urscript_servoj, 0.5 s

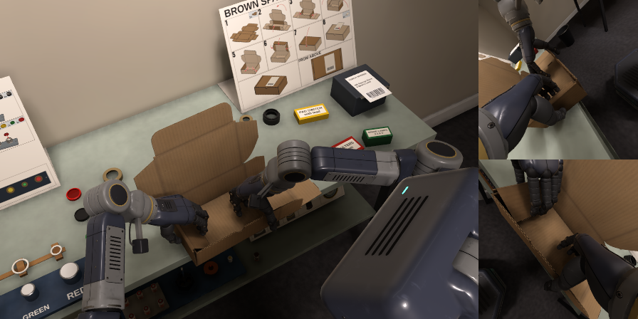R joints 34 73 -83 98 61 -78 40, 480 -66 827, -22 -2 -98, 90 39 -21, 90, tips 15 -1 125, 21 94 126, 5 114 120, -12 95 122, -28 96 107. L joints 32 62 -59 71 91 -90 -66, 512 102 836, 0 -8 -100, 12 99 -8, 41, tips 15 -30 123, 20 -87 125, 3 -85 125, -13 -81 122, -27 -80 109. Torso joints 467. Base. Camera -47 258 1758, 57 -31 -76, -50 -87 -2
servoj([0.6007, 1.2730, -1.4454, 1.7182, 1.0637, -1.3540, 0.7041]) # right
rq_move(16) # right
set_thumb([0.015, -0.001, 0.125]) # right
set_index([0.021, 0.094, 0.126]) # right
set_middle([0.005, 0.114, 0.120]) # right
set_ring([-0.012, 0.095, 0.122]) # right
set_little([-0.028, 0.096, 0.107]) # right
servoj([0.5666, 1.0820, -1.0284, 1.2449, 1.5835, -1.5757, -1.1472]) # left
rq_move(146) # left
set_thumb([0.015, -0.030, 0.123]) # left
set_index([0.020, -0.087, 0.125]) # left
set_middle([0.003, -0.085, 0.125]) # left
set_ring([-0.013, -0.081, 0.122]) # left
set_little([-0.027, -0.080, 0.109]) # left
set_torso([0.467])
set_base([0.000, 0.000, 0.0000])

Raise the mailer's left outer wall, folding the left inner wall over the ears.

servoj([0.5775, 1.2648, -1.4593, 1.6591, 1.1174, -1.3867, 0.6787]) # right
rq_move(64) # right
set_thumb([0.016, 0.001, 0.125]) # right
set_index([0.021, 0.093, 0.126]) # right
set_middle([0.004, 0.101, 0.126]) # right
set_ring([-0.012, 0.094, 0.122]) # right
set_little([-0.028, 0.094, 0.107]) # right
servoj([0.5544, 1.0859, -1.0323, 1.2302, 1.5788, -1.5813, -1.1501]) # left
rq_move(186) # left
set_thumb([0.015, -0.031, 0.123]) # left
set_index([0.021, -0.081, 0.125]) # left
set_middle([0.004, -0.081, 0.125]) # left
set_ring([-0.013, -0.080, 0.122]) # left
set_torso([0.466])
set_base([0.000, 0.000, 0.0005])
